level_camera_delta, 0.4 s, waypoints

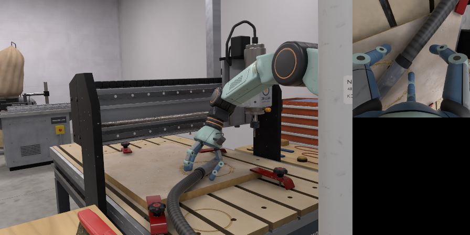R 56 301 936, -41 89 -22, -90 -35 26, 89, tips 0 -55 146, 45 25 147, -44 26 147. Camera 359, 0 13 99, 100 3 0

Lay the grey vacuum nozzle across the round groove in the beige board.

R513497497500500501503t500495501i500500500m500501500
